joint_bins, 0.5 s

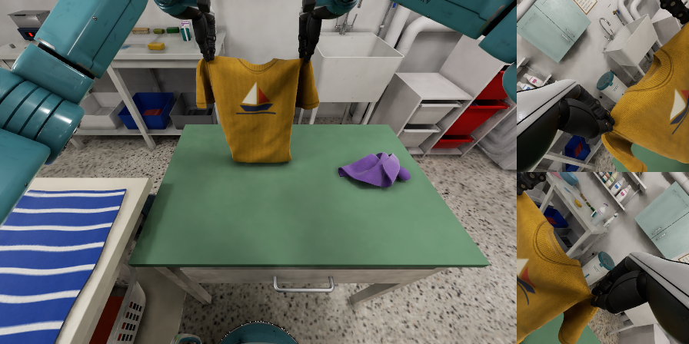R joints 115 20 -92 60 -101 61 -151, 702 -118 1171, 18 0 -98, 95 26 17, 0, tips 15 37 125, 21 51 126, 3 51 126. L joints 96 14 -49 60 47 -80 18, 701 125 1171, 17 0 -98, -95 26 -17, 0, tips 13 -43 124, 22 -46 124, 3 -51 125. Torso joints 296. Base. Head 0 49. Camera 152 0 1349, 66 0 -75, 0 -100 0

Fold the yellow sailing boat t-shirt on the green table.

128 127 128 126 129 128 127 0 128 128 128 128 128 128 128 128 128 128 128 128 127 128 129 128 1 128 128 128 128 128 128 128 128 128 128 128 128 128 128 128
